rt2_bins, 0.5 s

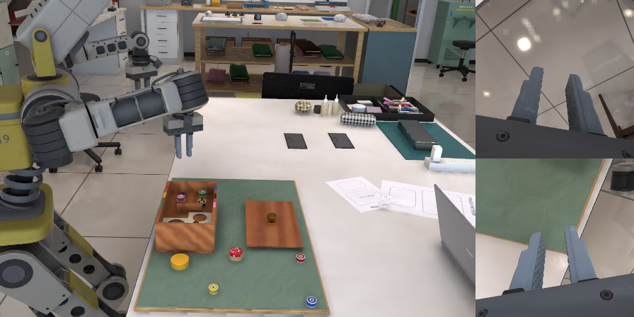R 394 97 143, 0 0 -100, -99 -16 0, 22. L 343 542 204, 0 0 -100, -91 -42 0, 25. Base. Camera 109 -1136 693, 32 85 -41, 94 -34 3

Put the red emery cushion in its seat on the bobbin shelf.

0 130 112 127 128 128 123 135 128 128 128 128 128 128 197 128 128 128
